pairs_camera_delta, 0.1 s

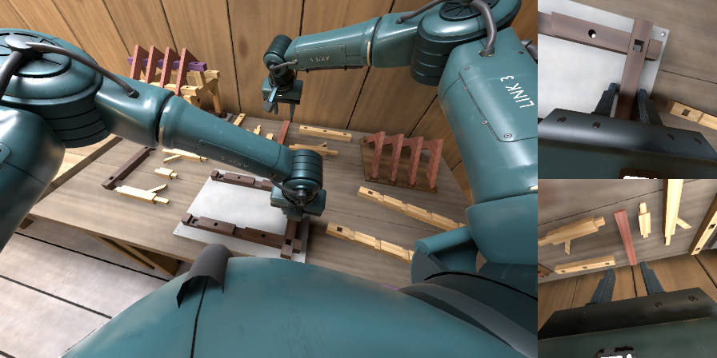R 52 -232 614, 13 25 96, -97 -18 17, 44. L 68 86 474, 6 46 88, 97 18 -16, 38. Base. Head -15 48. Camera 442, 0 -67 -74

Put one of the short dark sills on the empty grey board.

R: position x=+0 y=+1 z=+2 | L: position x=-1 y=-2 z=-2 rotation rx=+0.0 ry=-0.2 rz=+0.1 grip=-1 | base forward=+0 left=+0 turn_left=+0.0 | head pan=+0.1 tilt=-0.1
